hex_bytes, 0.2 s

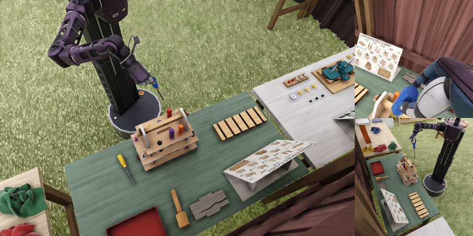R -97 735 602, 41 88 23, 51 -1 -86, 11, tips 14 23 104, 13 55 106, 5 38 53, -8 36 47, -18 35 43. Base. Camera 1300, 1 87 50, 100 -1 0

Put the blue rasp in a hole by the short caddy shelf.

8028278158077FC803FFF8008008008008008008008008008008008008008008008078017FD
